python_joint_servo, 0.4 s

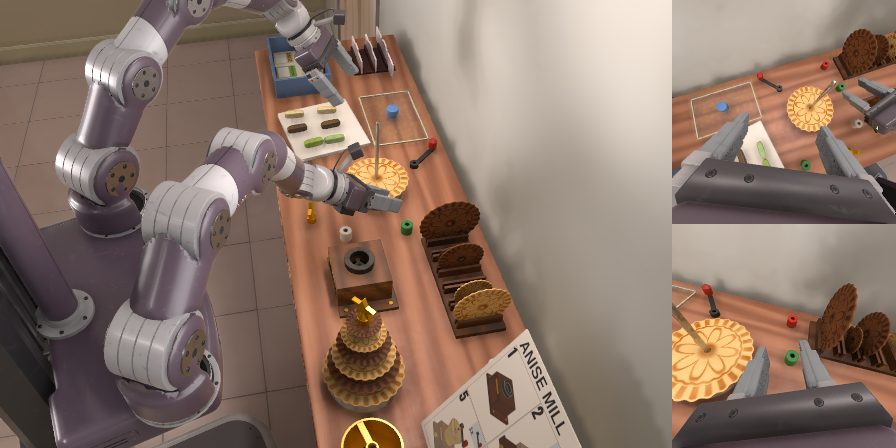R joints -46 51 37 56 82 -44 118, 577 121 87, 84 -13 -53, 4 -96 29, 43. L joints 30 40 12 73 -135 -50 -103, 590 358 226, 46 -36 -81, -69 -72 -8, 94. Torso joints 774. Base. Camera 96 -701 1035, 27 63 -73, 90 -43 -3
right.servo_j([-0.798, 0.898, 0.646, 0.977, 1.429, -0.771, 2.052])
right.gripper.move(0.043)
left.servo_j([0.525, 0.691, 0.208, 1.266, -2.362, -0.876, -1.806])
left.gripper.move(0.094)
torso.move(0.774)
base.move(0.000, 0.000, 0.000)

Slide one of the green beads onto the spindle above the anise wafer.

right.servo_j([-0.763, 0.975, 0.573, 0.903, 1.636, -0.766, 2.114])
